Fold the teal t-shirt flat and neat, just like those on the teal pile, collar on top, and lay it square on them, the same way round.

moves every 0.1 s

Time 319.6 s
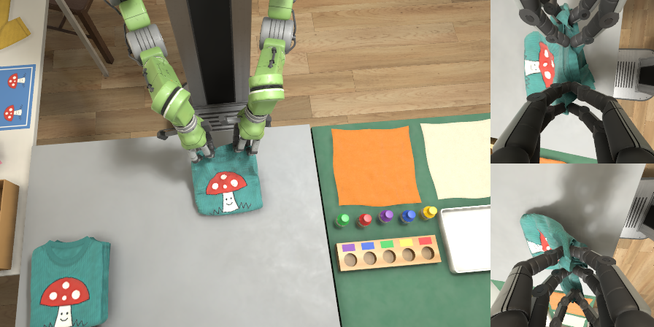C571 R472761346523596487488516598000t518484645i518500645m482507648r482492648e431737418 L498760351476595481487516598000t519503647i518494648m482484645r482500644e523740430

R502474483498500500500 L502474484497500500500
R502475482497500500500 L502475482497500500500
R503476480497500500500 L502476480
R503477478497500500500 L503477479498500500500
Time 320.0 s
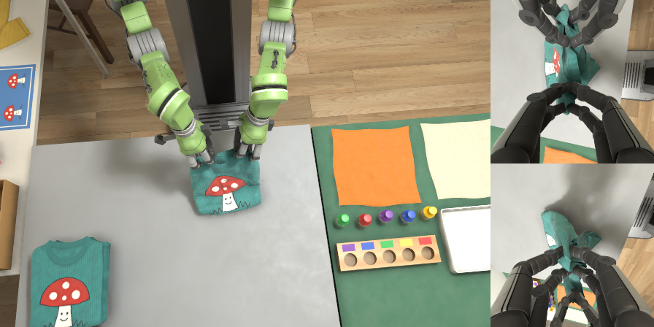C571 R473751338523596484488519597000t518484645i518500645m482507648r482492648e434731410 L499750343476595478487519597000t519503647i518494648m482484645r482500644e522734421

R503478477497500500500 L504478477497500500500
R503480476497500500500 L504480476497500500500
R504482475497500501500 L503482475497500501500
R504484474497500501500 L503484474496501501500
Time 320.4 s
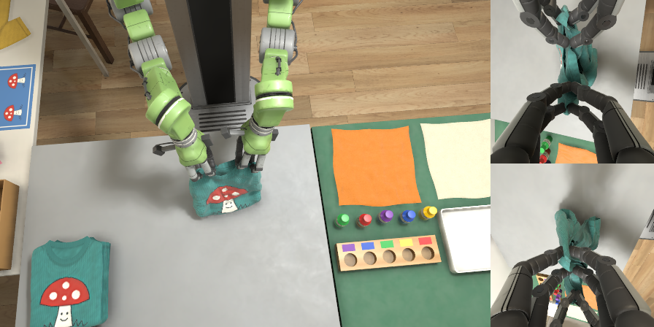C571 R474743326522596480488523597000t518484645i518500645m482507648r482492648e437725401 L501742332475594475487523597000t519503647i518494648m482484645r482500644e522728412

R504486473497500500500 L504486473496500501500
R504487472496501500500 L504487472496500500500
R503487472496501500500 L504487472496500500500
R503484475496500501500 L504484475496500501500
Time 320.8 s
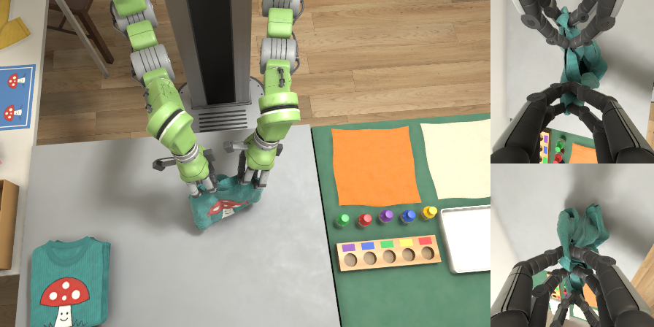C571 R476737314521595476488526596000t518484645i518500645m482507648r482492648e440721391 L502737319475592470488527595000t519503647i518494648m482484645r482500644e522725401

R502482479495500501500 L503481480496500501500
R502482486 L502481486496500501500
R501484492497501501500 L501484492
R500490497 L501490497498500500500
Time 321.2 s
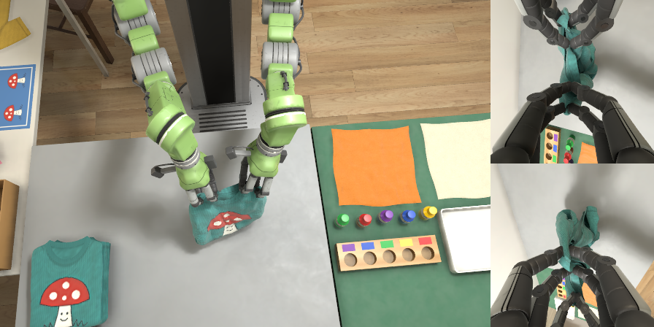C571 R477731308519594472488531594000t518484645i518500645m482507648r482492648e442716385 L503730313474591467487531594000t519503647i518494648m482484645r482500644e523721395

R500496500498500500500
hold
Le500494502
hold
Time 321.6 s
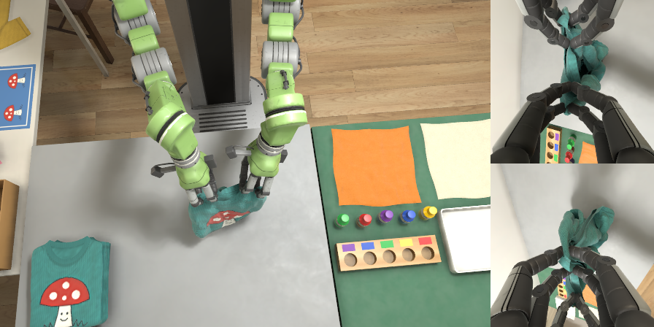C571 R477730308520594471488532594000t518484645i518500645m482507648r482492648e443716385 L503730313474590466487531594000t519503647i518494648m482484645r482500644e523720395

hold
hold
hold
hold
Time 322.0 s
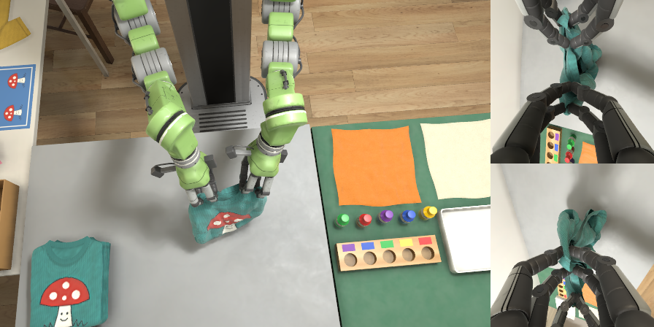C571 R477730308520594471488532594000t518484645i518500645m482507648r482492648e442716385 L503730313474590466488532594000t519503647i518494648m482484645r482500644e523720395

hold
hold
hold
hold
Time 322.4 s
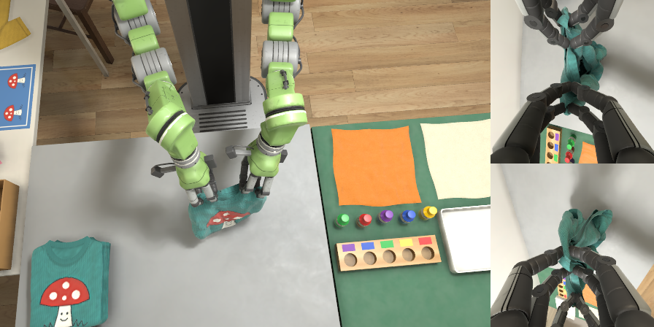C571 R477730308520594471488532594000t518484645i518500645m482507648r482492648e442716385 L503730313474590466488532594000t519503647i518494648m482484645r482500644e523720395

hold
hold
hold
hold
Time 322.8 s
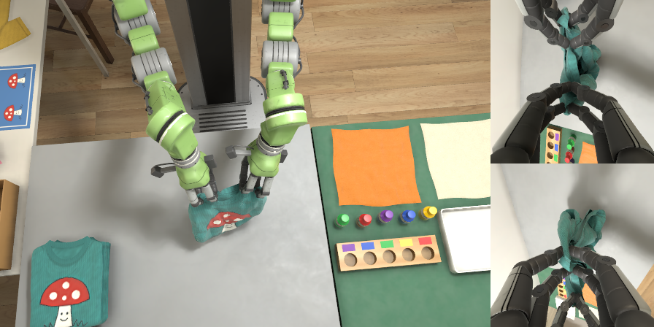C571 R477730308520594471488532594000t518484645i518500645m482507648r482492648e442716385 L503730313474590466488532594000t519503647i518494648m482484645r482500644e523720395

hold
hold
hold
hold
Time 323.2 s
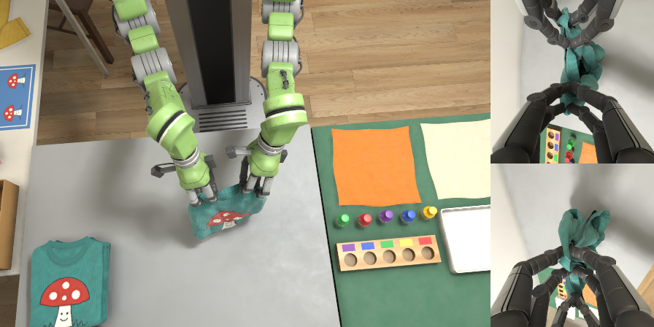C571 R477730308520594471488532594000t518484645i518500645m482507648r482492648e442716385 L503730313474590466488532594000t519503647i518494648m482484645r482500644e523720395

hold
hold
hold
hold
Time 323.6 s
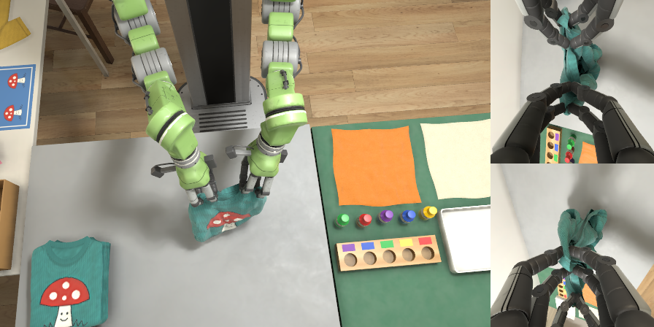C571 R477730308520594471488532594000t518484645i518500645m482507648r482492648e442716385 L503730313474590466488532594000t519503647i518494648m482484645r482500644e523720395

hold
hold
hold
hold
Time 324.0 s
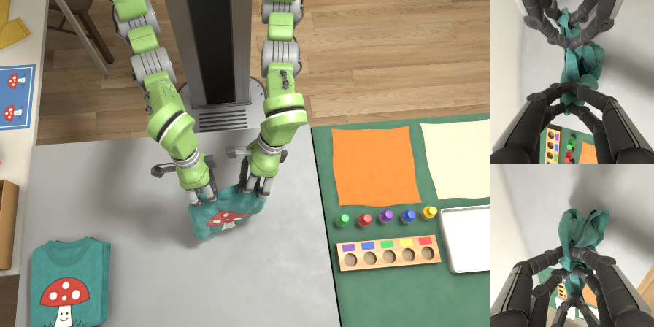C571 R477730308520594471488532594000t518484645i518500645m482507648r482492648e442716385 L503730313474590466488532594000t519503647i518494648m482484645r482500644e523720395

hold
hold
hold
R500499501
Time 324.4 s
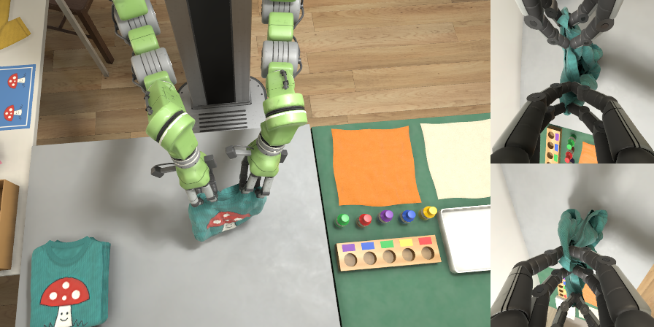C571 R477730308520594471488532594000t518484645i518500645m482507648r482492648e442716385 L503730313474590466488532594000t519503647i518494648m482484645r482500644e523720395

hold
hold
hold
hold
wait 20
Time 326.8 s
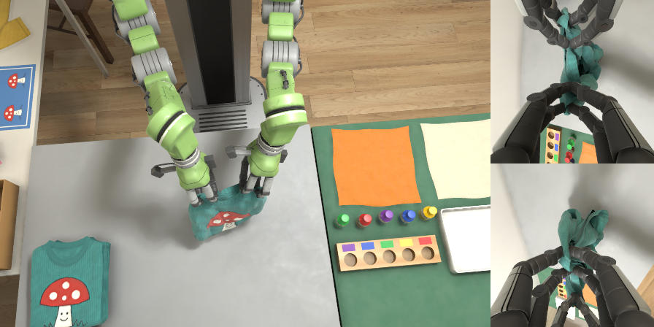C571 R477730308520594471488532594000t518484645i518500645m482507648r482492648e443716385 L503730313474590466488532594000t519503647i518494648m482484645r482500644e523720396

R498499512501500500500 L498499512501500500500
R497499524502500499500 L496499523502500500500
R496499533503500499500 L495499533503500500500
R495499536504499499500 L495500536503500499500
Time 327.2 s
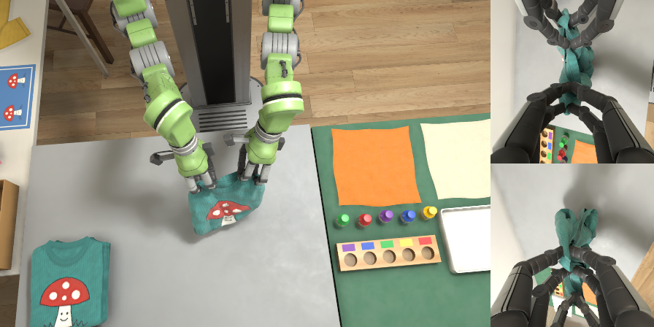C571 R476730315521594473489529595000t518484645i518500645m482507648r482492648e441717391 L502730321474591468487529595000t519503647i518494648m482484645r482500644e522720402

R496500530504499499500 L496501529504501499500
R497503520505499499500 L497504518505500499500e499498508
R499509506 L498510505504500499500
R500516495503500499500 L500517495503500499500
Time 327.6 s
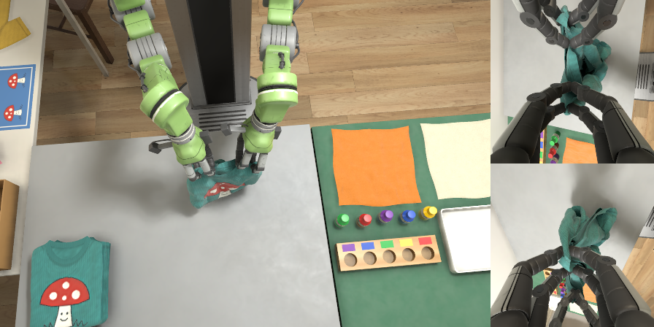C571 R475732324522595478488525596000t518484645i518500645m482507648r482492648e439717396 L501732329475593473488525596000t519503647i518494648m482484645r482500644e522720407

R501523488503500499500 L502523488502500499500
R502525484 L502526484501500499500
R503523482e504519484 L502523482500500499500e500508492
R503519480499500499500 L502519480
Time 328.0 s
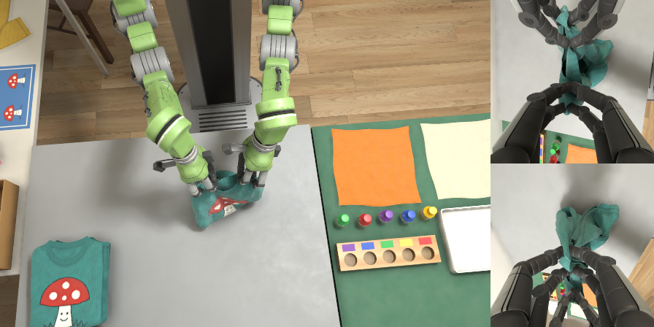C571 R476743316523595481488522597000t518484645i518500645m482507648r482492648e440723391 L502743321477594475488522597000t519503647i518494648m482484645r482500644e522724403

R503517478 L503516478
R503515475 L503515475498500500500
R503516475498500500500 L504516475
R503516475 L504516475
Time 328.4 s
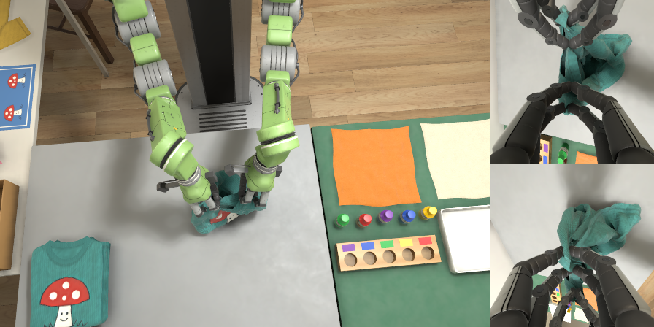C571 R477749307524595481488523597000t518484645i518500645m482507648r482492648e441726384 L503749312476594475489523597000t519503647i518494648m482484645r482500644e522726396

R503517476498500500500 L503516476498499500500
R502516477497500500500 L503516477497499499500
R502517478 L503517478497500499500
R503516479497500499500 L503516478497500500500
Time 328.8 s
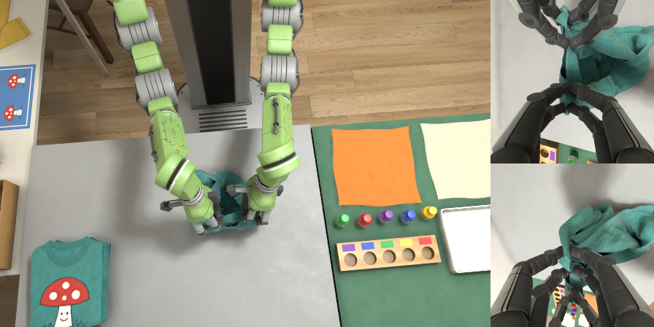C571 R478758295524595479487525596000t518484645i518500645m482507648r482492648e442728378 L504758300477593472488526596000t519503647i518494648m482484645r482500644e522727390

R502514482 L502513482
R501510487 L502509488498500500500
L501504495
R500500500 L500501499
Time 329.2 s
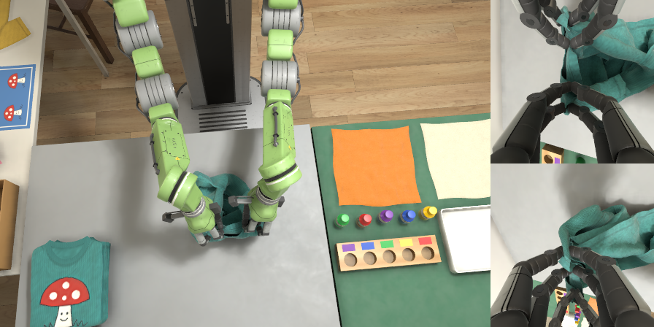C571 R479762290524594478488526596000t518484645i518500645m482507648r482492648e443728375 L505761295477593471488527596000t519503647i518494648m482484645r482500644e522728387

hold
R500499501499500500500
hold
hold
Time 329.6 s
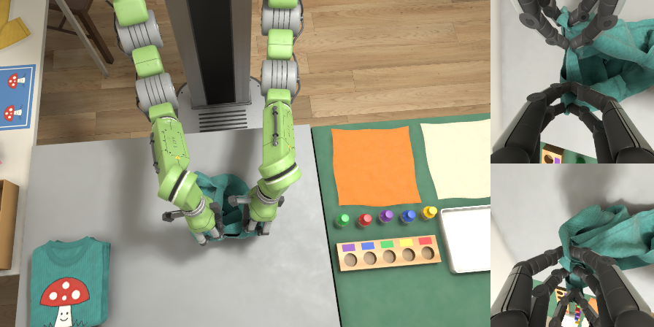C571 R479762290524594477488527596000t518484645i518500645m482507648r482492648e443728375 L505761295477593471488527595000t519503647i518494648m482484645r482500644e522728387

L500499501
hold
hold
R500502499499500500500 L500501499
R500505495 L501505495499500499500
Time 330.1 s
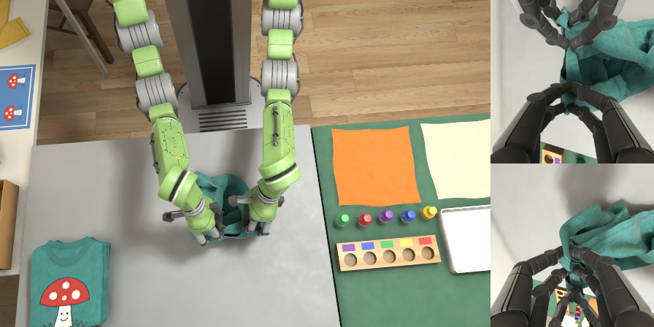C571 R479762290524594476488527595000t518484645i518500645m482507648r482492648e443728375 L505761295477593470488528595000t519503647i518494648m482484645r482500644e522728386

R501510489498500500500 L503510490498500499500
R501514484497500500500 L503514485
R502516483497500500500 L503517484498499500500
R502517483497500500500 L503517484497499500500
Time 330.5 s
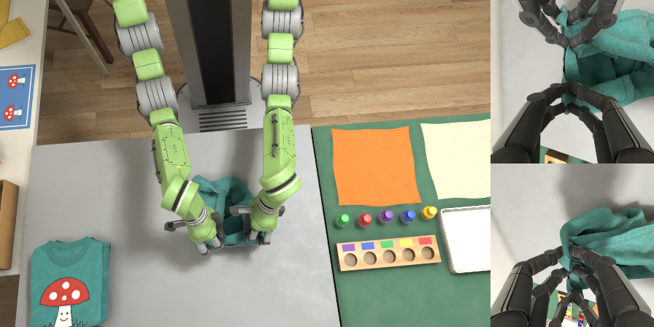C571 R480768283524593474488530595000t518484645i518500645m482507648r482492648e443728372 L506767288478592469488529595000t519503647i518494648m482484645r482500644e523729383

R502517484 L503518485
R501518486498500499500 L502518485498500499500
R501515488498501499500 L502515488498500499500
R501512491498501500500 L501512491
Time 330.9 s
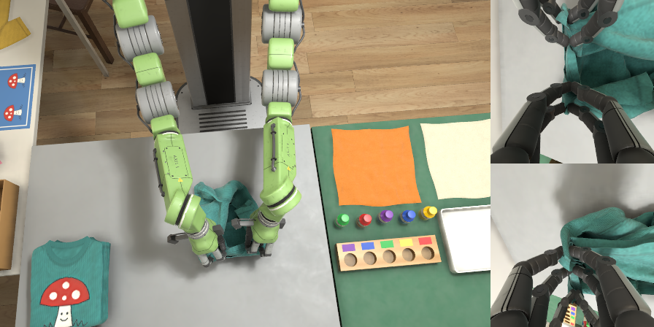C571 R480775277525593472488532594000t518484645i518500645m482507648r482492648e444728368 L507775282478592467488531594000t519503647i518494648m482484645r482500644e523729380

R501506496498500500500 L500507496
R500502500
L500499502499500500500
hold
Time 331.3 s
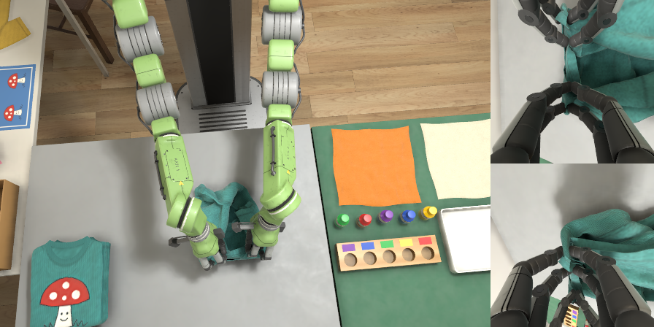C571 R481777275524592470488533594000t518484645i518500645m482507648r482492648e444728368 L507777280478591466488532594000t519503647i518494648m482484645r482500644e523729379

L500499501
hold
hold
Rt500502498i500486490
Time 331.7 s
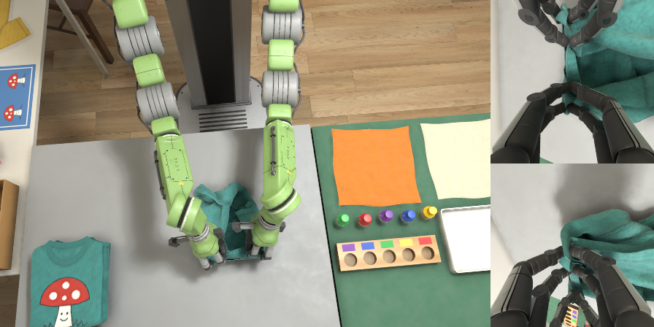C571 R481777275525592470488533594000t518484645i518500645m482507648r482492648e444728368 L507777280478591466488533594000t519503647i518494648m482484645r482500644e523729379

Rt500487502i500508500
Ri500508500
hold
Ri500511501
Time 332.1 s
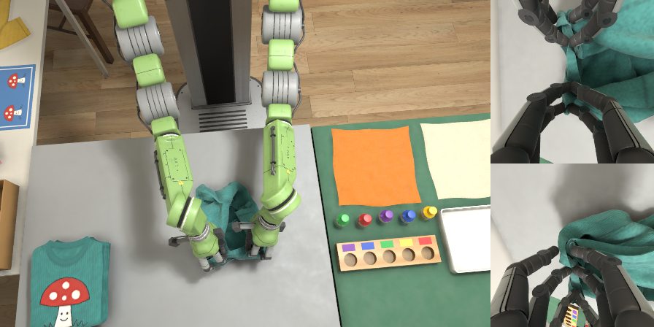C571 R481777275525592470488533594018t518472647i518506644m482507648r482492648e444728368 L507777280478591465488533594000t519503647i518494648m482484645r482500644e523729379

Ri500511501
Ri500512501
Ri500513502
Ri500513501
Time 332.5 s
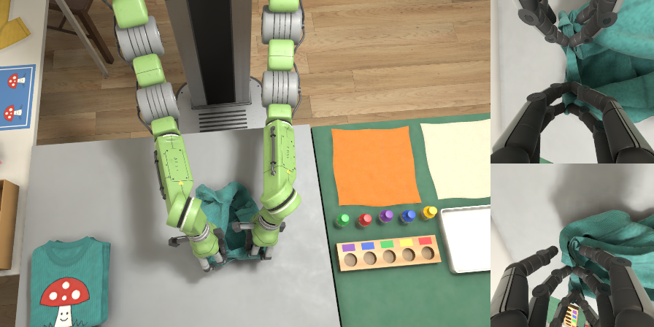C571 R481777275525592470488533594032t518471647i518520646m482507648r482492648e444728368 L507777280478591465488533594000t519503647i518494648m482484645r482500644e523729379

Ri500511501
hold
Ri500504500
hold
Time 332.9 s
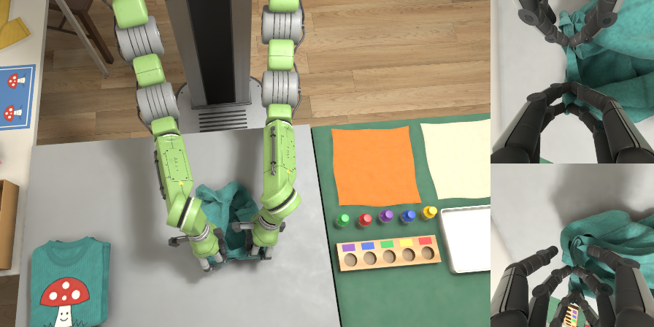C571 R481777275525592470488533594043t518471647i518531647m482507648r482492648e444728368 L507777280478591465488533594000t519503647i518494648m482484645r482500644e523729379

hold
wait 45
R500494503501500500500 L500494503
R499488506 L499488506
R499481510501500500500 L498481510501500500500
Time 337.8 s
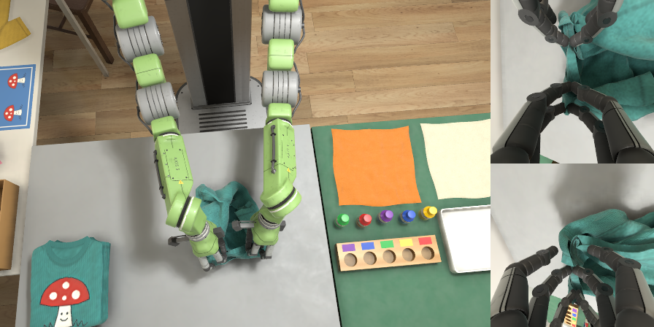C571 R481775276525593471488532594044t518471647i518531647m482507648r482492648e444727368 L507775281479591465488533594000t519503647i518494648m482484645r482500644e523729380

R498477513 L498477513502500501500
R498476514502500500500 L498476514
R498476514 L498476514502500500500
R498476514502499501500 L498476514502500500500
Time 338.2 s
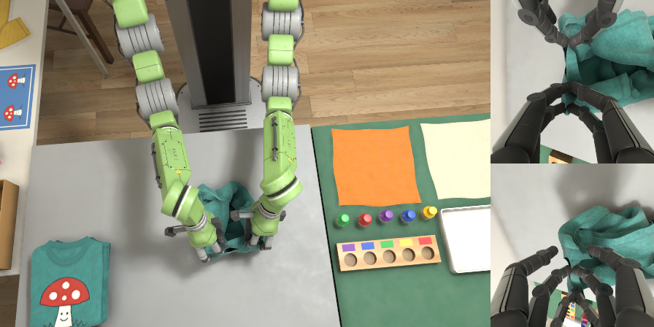C571 R480765281525593473489531594044t518471647i518531647m482507648r482492648e443727371 L506765287478592467488531594000t519503647i518494648m482484645r482500644e523727382

R498477515502499501500 L498477514502500500500
R498476515502500500500 L498477515502500500500
R498478515502500500500 L498477515
R498482513502500500500 L498481513501500500500
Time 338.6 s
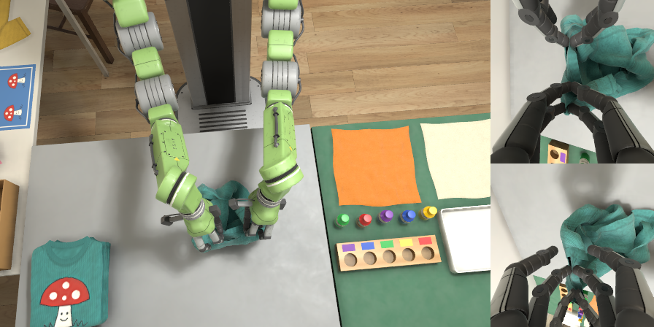C571 R479757287524594475488529595044t518471647i518531647m482507648r482492648e443725373 L506757292478592469488529595000t519503647i518494648m482484645r482500644e522725385

R499487510 L498487510
R499493506 L499494506501500500500
hold
hold
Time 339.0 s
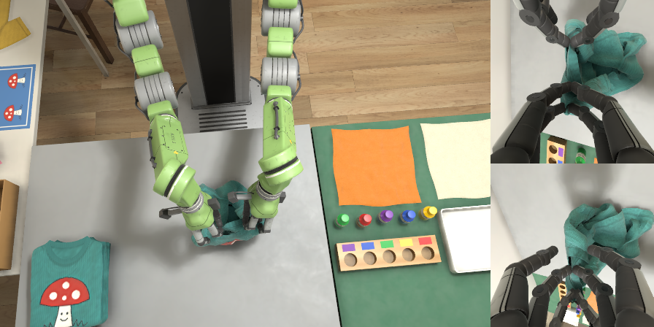C571 R479753290524594476488528595044t518471647i518531647m482507648r482492648e443724373 L505752295478593470487528595000t519503647i518494648m482484645r482500644e522724386

hold
hold
hold
L500498502
R499498501 L499498502
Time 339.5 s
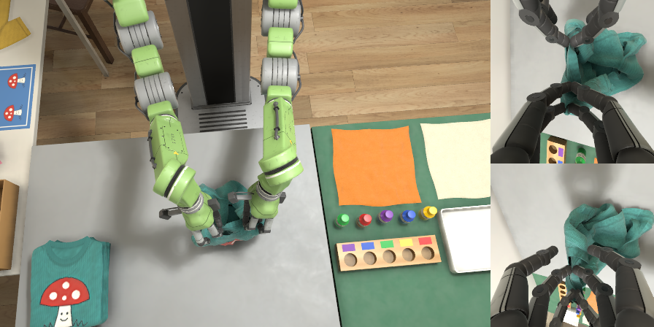C571 R479753290524594476488527595044t518471647i518531647m482507648r482492648e443724373 L505752295478593470488528595000t519503647i518494648m482484645r482500644e522723386

hold
hold
hold
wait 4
R499494505 L500494505
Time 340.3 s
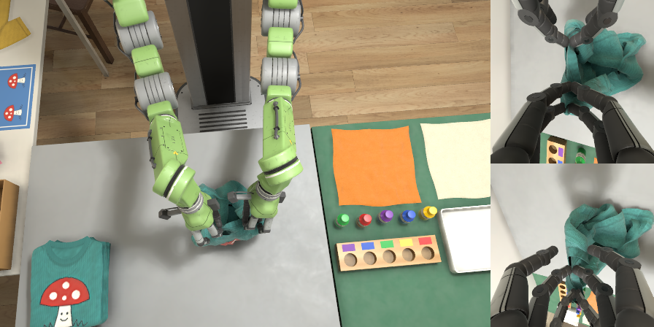C571 R479752290524594476488527595044t518471647i518531647m482507648r482492648e443724373 L505752295478593470488528595000t519503647i518494648m482484645r482500644e522723386

R499488510 L500487508
R498481515499500500500 L500479512499500500500
R497476517498500500500 L499474514
R497473517498500500500 L499472514499500500500
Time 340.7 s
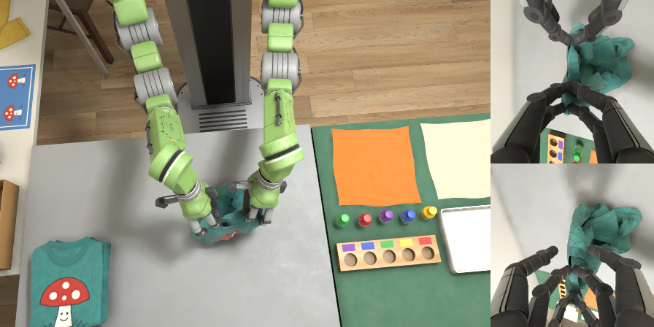C571 R478744296524593474488530595044t518471647i518531647m482507648r482492648e443723376 L505743300478592469488529595000t519503647i518494648m482484645r482500644e522721388

R498472516 L499471513498501500500
R498472514498500500500 L499471512498501500500
R498472512497500500500 L499471511497500500500
R499472511496500499500 L499471510496500500500
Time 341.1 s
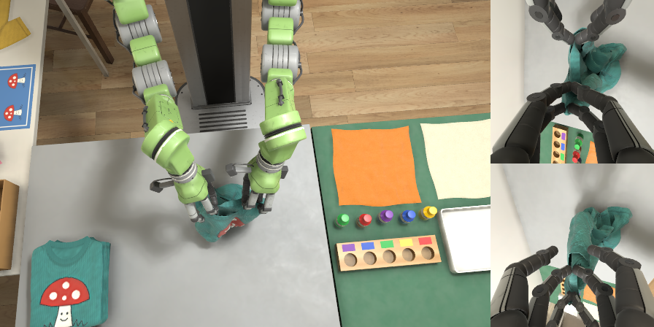C571 R477732301524592470488533594044t518471647i518531647m482507648r482492648e442720379 L505731304478591465488533594000t519503647i518494648m482484645r482500644e522717391

R499471511495500499500 L500470510495500499500
R498470510495500500500 L500470510495500499500
R498470509496500500500 L499470510496500499500
R498470508495499499500 L499470508496500499500
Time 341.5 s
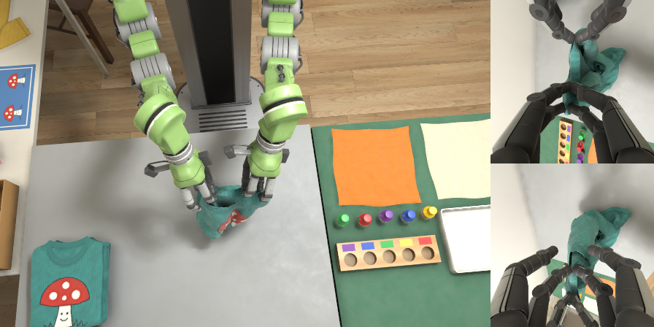C571 R477721304525590464489539591044t518471647i518531647m482507648r482492648e442716381 L505720308479589459489539591000t519503647i518494648m482484645r482500644e522712393

R498470507495500499500 L500470507495500500500
R498475505496500500500e499484505 L500475506496500500500r500463470e499496497
R500481503497500500500e499486504 L500482504497500500500
R500490502e499493501 L500490502
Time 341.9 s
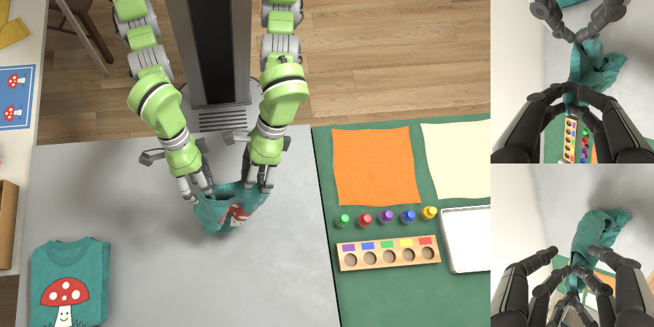C571 R476711306526588459489545589044t518471647i518531647m482507648r482492648e442710383 L505709309479586454489545589000t519503647i518494648m482484645r482500644e522710393

Re500499499
hold
hold
hold
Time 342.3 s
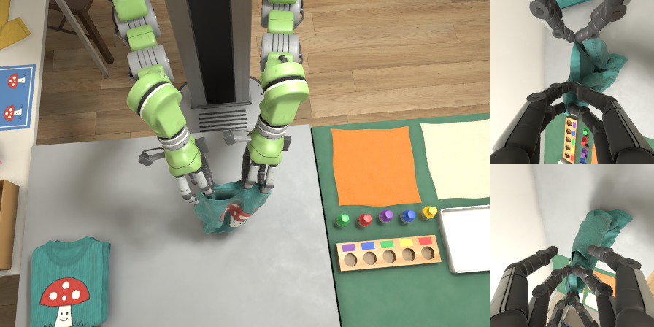C571 R476710306526587459489545589044t518471647i518531647m482507648r482492648e442710383 L505709309479586454489545589000t519503647i518494648m482484645r482500644e522709393

hold
R500497502 L500497502
R500491502e500491500 L500491502e500494498
R500485501e499484500 L500484501e499487498
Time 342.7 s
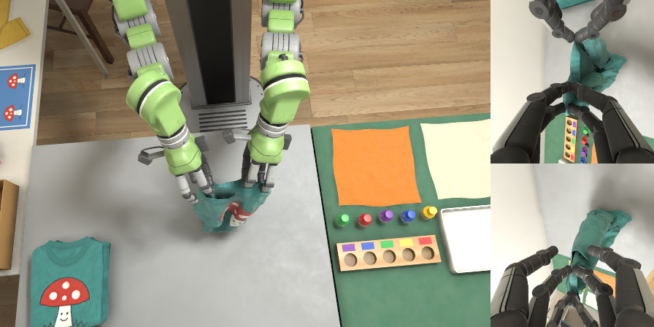C571 R476709306526587459489545589044t518471647i518531647m482507648r482492648e442708384 L505708310479586454489544589000t519503647i518494648m482484645r482500644e522708393

R499479501e500480499 L500479501e500480499
R499475502e500477498 L499475502e500476499
R500471502e500474498 L500472502e499474498
R500472501e500474498 L500472501e500474498
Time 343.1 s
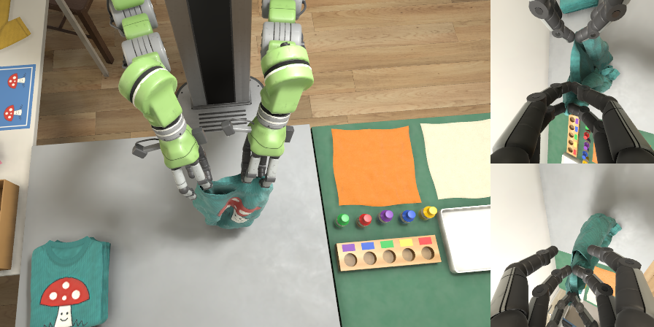C571 R476697306526587459489545589044t518471647i518531647m482507648r482492648e442698383 L505696310479586454489545589000t519503647i518494648m482484645r482500644e522698393

R500476501e500477499 L500476501e500477499
R500478501e500478499 L500478501e500479499
R500478501e500479499 L500478502e500479499
R499478502e500479499 L499477502e500479499
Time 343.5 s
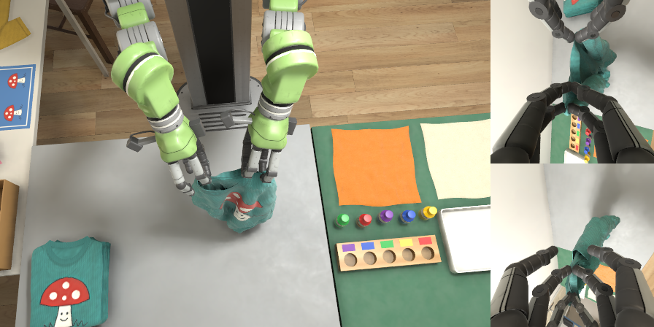C571 R476689306526587459489545589044t518471647i518531647m482507648r482492648e442688383 L505688310479586454489545589000t519503647i518494648m482484645r482500644e522688393

R499478502e500480499 L499478502e499479499
R499478502e500480499 L500479501e500480499
R500479501e500479499 L500479501e500480499
R500478501e500478499 L500478501e500478499
